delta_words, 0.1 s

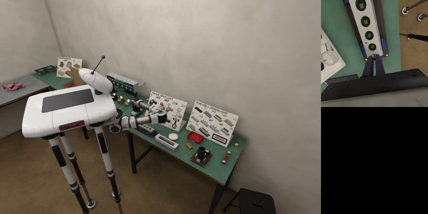R -229 1166 1446, 0 100 0, -60 0 -80, 8. Base. Camera 1247, 0 57 82, 100 0 0

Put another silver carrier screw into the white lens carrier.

R down 5 close 7 B500500500
